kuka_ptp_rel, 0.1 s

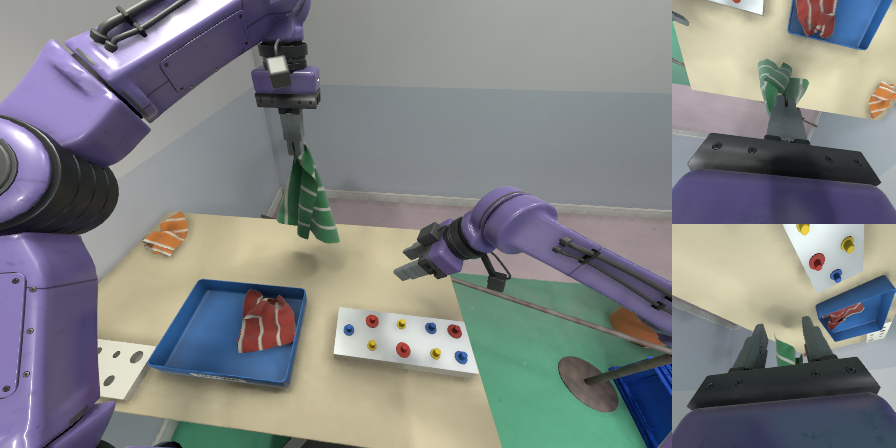R joints 83 67 116 131 -55 -90 28, 423 -131 1006, 25 45 -86, -89 46 -2, 49. L joints 133 13 73 54 5 -144 95, 531 101 1208, -1 0 -100, 5 100 0, 2. Torso joints 676. Base. Head 3 44. Camera 132 4 1396, 72 4 -70, 5 -100 0

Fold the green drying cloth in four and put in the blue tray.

R: PTP_REL {A1 -2.26, A2 0.13, A3 0.84, A4 2.28, A5 -5.49, A6 4.81, A7 1.68}
R: GRIP(46.4)
L: GRIP(0.0)
